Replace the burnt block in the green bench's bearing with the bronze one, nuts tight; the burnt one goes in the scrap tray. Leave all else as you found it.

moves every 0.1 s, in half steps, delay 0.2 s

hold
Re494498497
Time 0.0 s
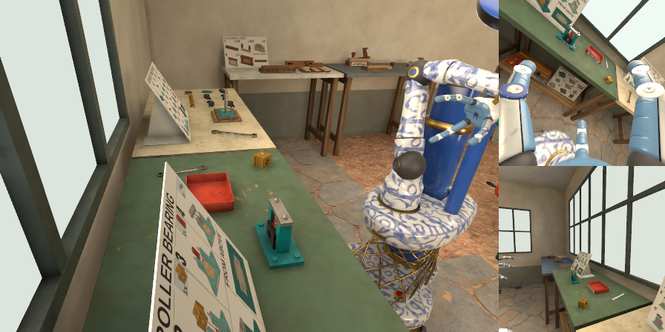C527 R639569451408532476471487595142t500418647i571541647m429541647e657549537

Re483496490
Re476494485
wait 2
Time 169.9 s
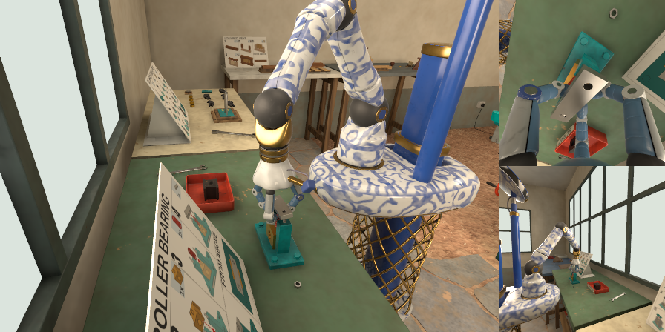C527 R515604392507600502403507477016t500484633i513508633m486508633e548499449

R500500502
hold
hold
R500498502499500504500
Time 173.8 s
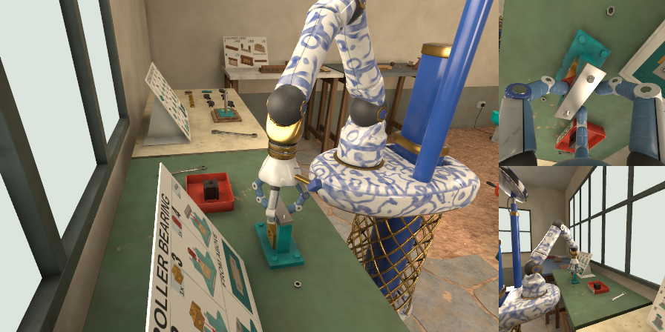C527 R516602393499600500403499477042t500471633i525514633m475515633e553495450

hold
R498500500500500498500t500504498
hold
hold
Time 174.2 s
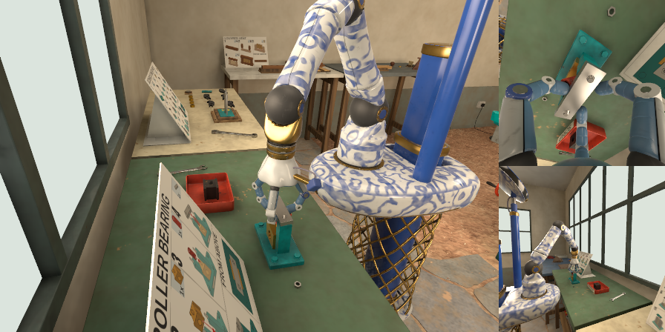C527 R516602393500600500403500477042t500471633i525514633m475515633e553496450

hold
R496498501502500498500
R496496501501500496500
R498496500501500494500
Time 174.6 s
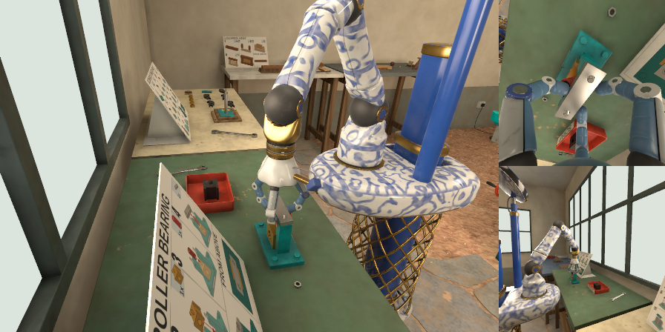C527 R516603393500600500403500477042t500471633i525514633m475515633e552496450

R498496500501500494500t500504498
hold
hold
Rt500502499i497499500m503498499
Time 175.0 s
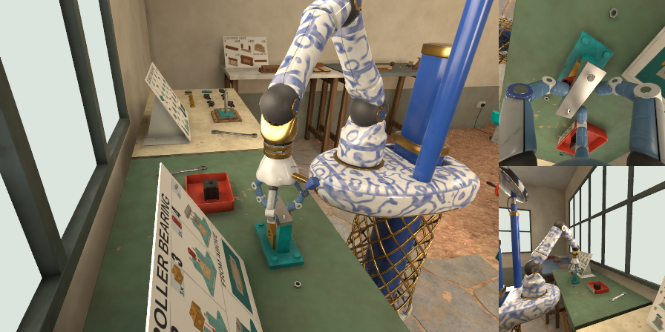C527 R516602393504600501403504477042t500472632i525514633m475515633e551497450

Rt500501500i496498500m505497500
Ri496497500
Rt500501500i496497500m504498500
Ri495497500m505497500
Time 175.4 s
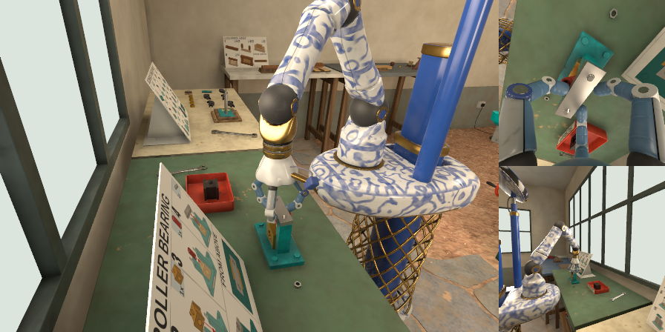C527 R516602393504600501403504477037t500471633i522513633m478512633e551497450

Rm501500500
Ri495497499
Ri495496499
Ri495496499m499500499
